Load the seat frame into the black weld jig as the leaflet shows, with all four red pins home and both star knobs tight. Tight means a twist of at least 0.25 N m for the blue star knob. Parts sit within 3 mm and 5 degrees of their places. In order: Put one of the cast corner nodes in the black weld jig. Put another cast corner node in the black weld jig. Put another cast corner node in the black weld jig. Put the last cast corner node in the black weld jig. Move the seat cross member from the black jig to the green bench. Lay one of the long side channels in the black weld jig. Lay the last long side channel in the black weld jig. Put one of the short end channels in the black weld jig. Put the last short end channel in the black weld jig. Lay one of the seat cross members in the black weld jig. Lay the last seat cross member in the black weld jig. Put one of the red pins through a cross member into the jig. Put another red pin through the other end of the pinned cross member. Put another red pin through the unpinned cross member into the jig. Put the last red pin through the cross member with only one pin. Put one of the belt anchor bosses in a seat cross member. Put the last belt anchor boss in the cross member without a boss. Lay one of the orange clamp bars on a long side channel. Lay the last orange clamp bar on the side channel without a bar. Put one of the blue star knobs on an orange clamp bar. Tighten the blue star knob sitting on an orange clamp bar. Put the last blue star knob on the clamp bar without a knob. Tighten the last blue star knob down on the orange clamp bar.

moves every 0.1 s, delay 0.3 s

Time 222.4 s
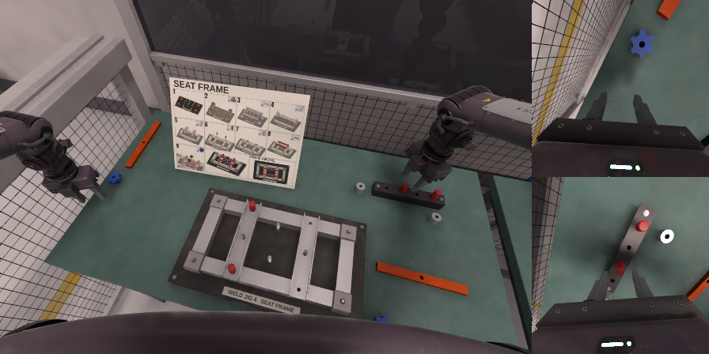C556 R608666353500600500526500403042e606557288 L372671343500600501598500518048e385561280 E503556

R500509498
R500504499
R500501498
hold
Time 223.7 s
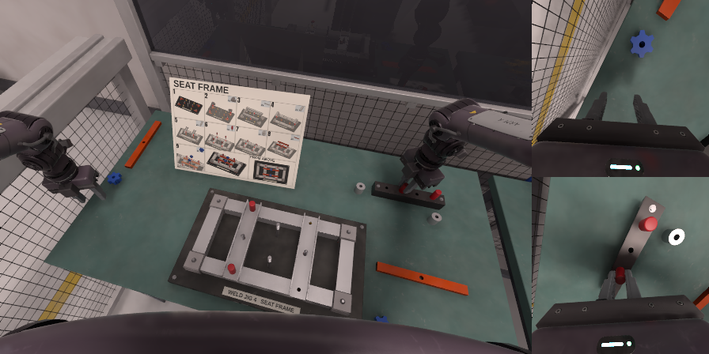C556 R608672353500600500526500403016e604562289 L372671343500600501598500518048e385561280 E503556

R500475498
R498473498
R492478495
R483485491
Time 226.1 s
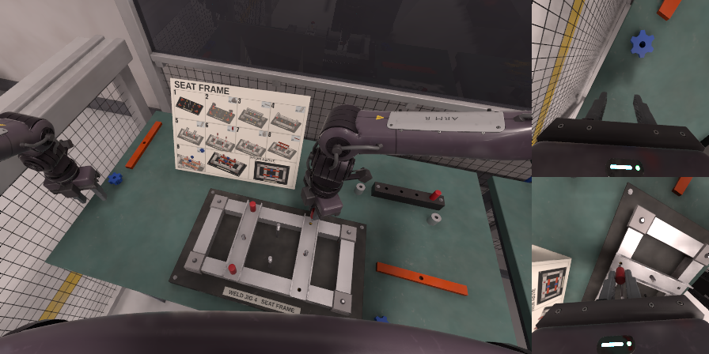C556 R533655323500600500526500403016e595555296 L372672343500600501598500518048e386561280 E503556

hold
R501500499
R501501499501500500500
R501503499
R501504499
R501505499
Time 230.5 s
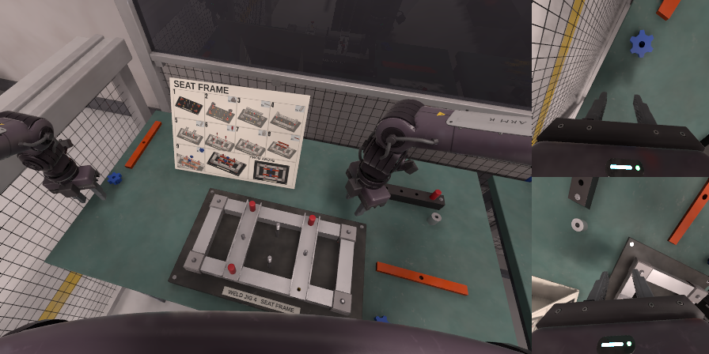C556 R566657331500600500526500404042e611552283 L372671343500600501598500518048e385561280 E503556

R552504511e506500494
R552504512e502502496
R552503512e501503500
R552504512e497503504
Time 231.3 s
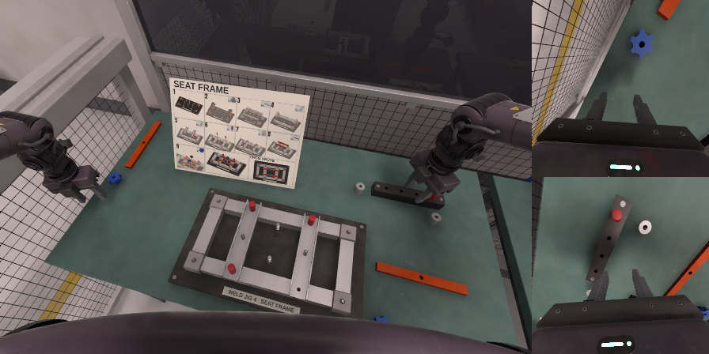C556 R614661343500600499526500404042e616553278 L372672343500600501598500518048e385562280 E503556

R528502506e488514511
R519501503
R509499501
hold
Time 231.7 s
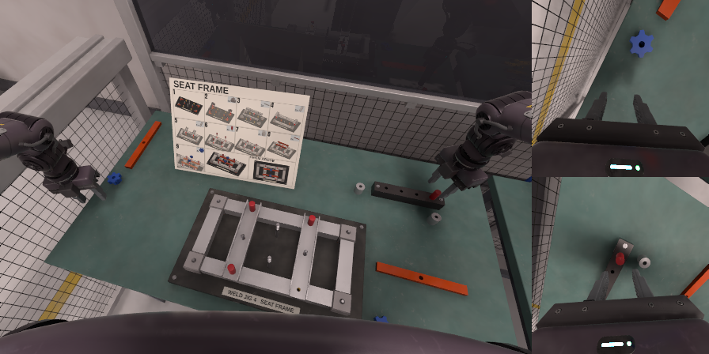C556 R628662347500600500526500404042e612557282 L372672343500600501598500518048e385561280 E503556

hold
hold
hold
R500505498
R499510498
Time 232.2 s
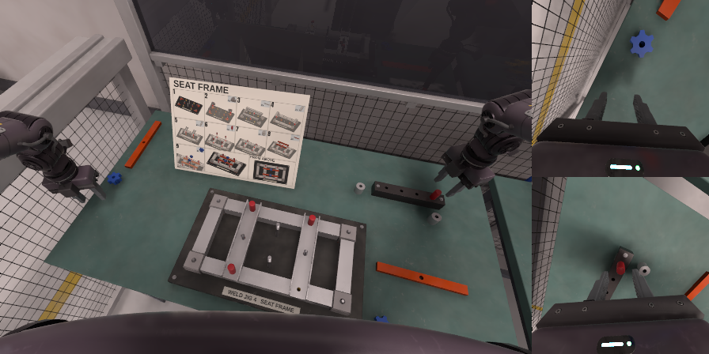C556 R631662347500600500526500403042e611558283 L372671343500600501598500518048e385561280 E503556

R499515498
R499518498
R499516498
R500510498
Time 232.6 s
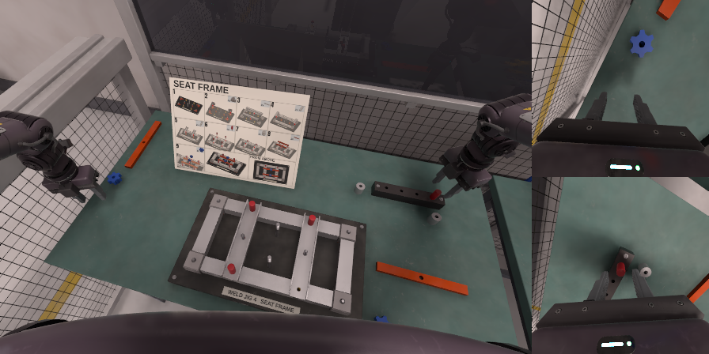C556 R631667347500600500526500403042e610561284 L372671343500600501598500518048e385561280 E503556

R500505498
hold
hold
R500499498501501500460
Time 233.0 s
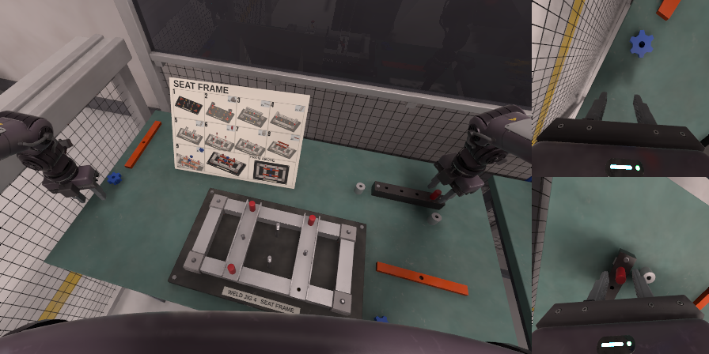C556 R631672347500600500526500404042e608564285 L372671343500600501598500518048e385561280 E503556

R500499498501501500460
R500499497500500500460
hold
hold
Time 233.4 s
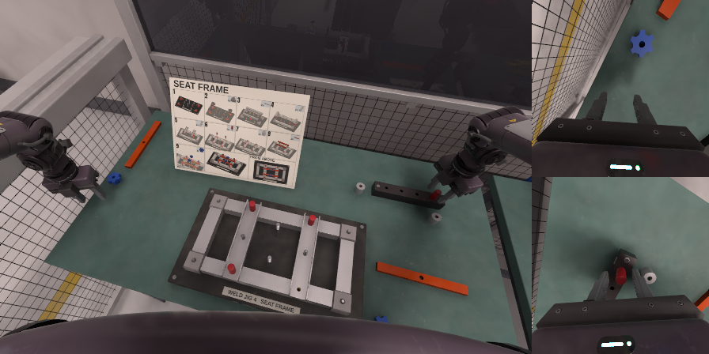C556 R631672347500600501525501403042e608564284 L372671343500600501598500518048e385561280 E503556

hold
R499499498500500500466
hold
R500497499
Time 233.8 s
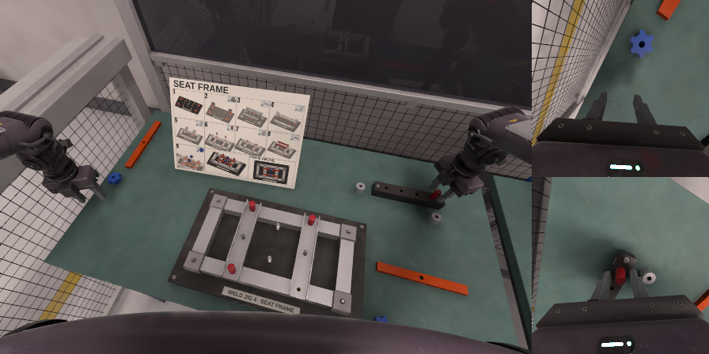C556 R631672347500600500526500403017e608564284 L372671343500600501598500518048e385561280 E503556

R500490499
R500481498
R500475498
R499474497
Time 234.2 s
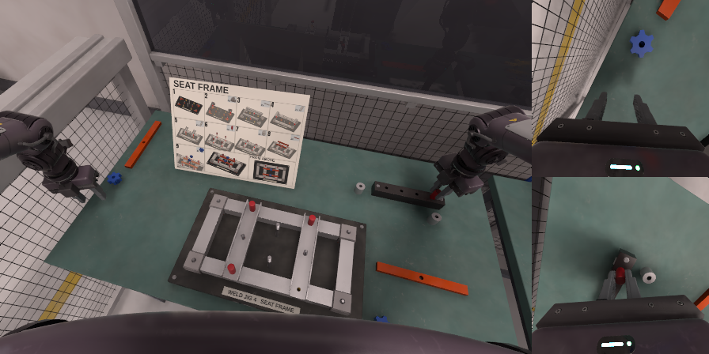C556 R631670347500600500526500403016e609563284 L372671343500600501598500518048e385561280 E503556

R492480492
R483487488
R473490482
R465491477
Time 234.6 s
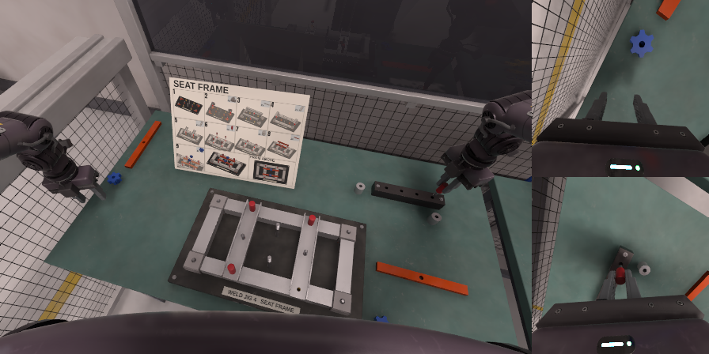C556 R629661346500600500526500403016e614556280 L372671343500600501598500518048e385561280 E503556

R459491474e512491483
R456492472
R455493471
R456494471
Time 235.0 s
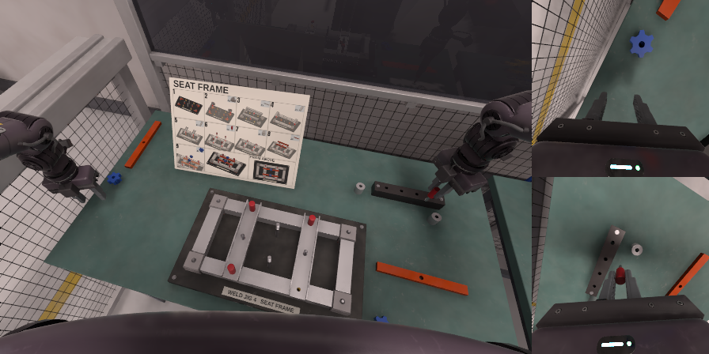C556 R612657336500600501526501403016e621552271 L372672343500600501598500518048e385562280 E503556

R456494472
R456494472
R455495471e499499504
R455496471e497499507
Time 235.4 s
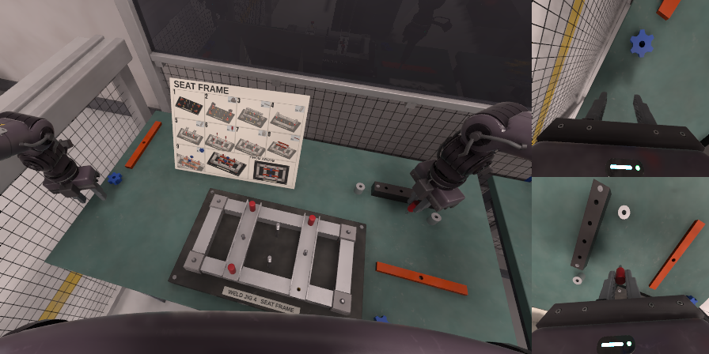C556 R593654324500600501526501403016e624552265 L372672343500600501598500518048e385562280 E503556

R456496471e494500511
R456496471e493501514
R456496472e490501519
R456497472
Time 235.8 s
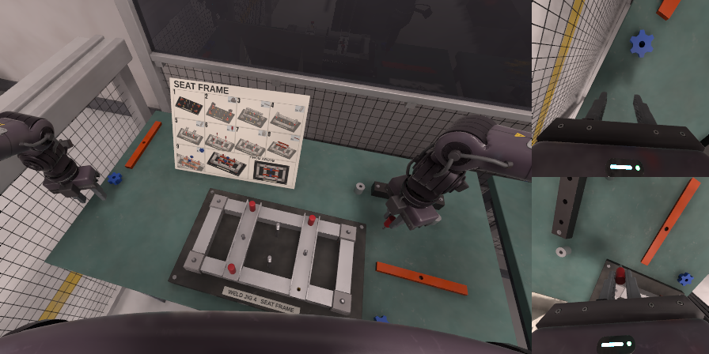C556 R573652312500600501526500403016e624551267 L372672343500600501598500518048e385562280 E503556

R456497472
R455498471
R455499471
R456500471e467505534
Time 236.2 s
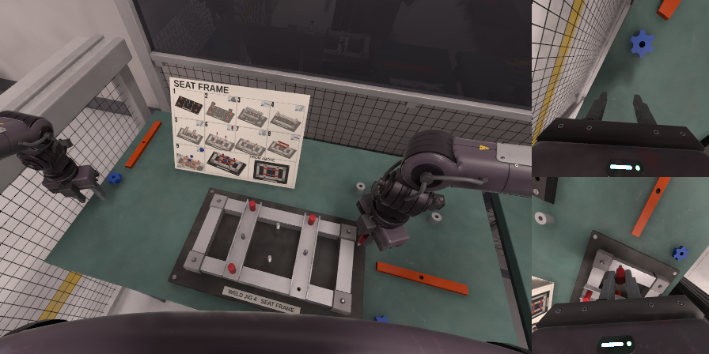C556 R556651301500600501526500403016e618552275 L372671343500600501598500518048e385561280 E503556

R457501471e461506534
R458502473e454501534
R463504475e455500529
R470506480
